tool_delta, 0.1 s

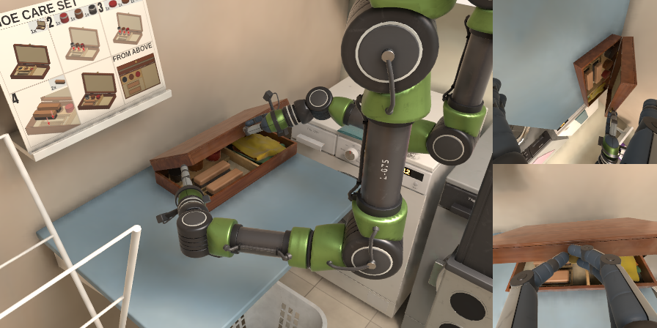R 8 736 1205, -63 53 57, 67 0 74, 4, tips 0 -17 143, 12 -1 144, -12 10 146. L -125 783 896, 1 71 71, -33 -66 67, 126, tips 0 103 127, 12 -101 129, -12 -100 130. Base. Camera 1815, 0 59 81, 100 1 0

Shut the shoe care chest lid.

R484502503499507501496t500509497i500506503m500488494 L500500501500500500500t500500499i500499499m500498498 B500500500
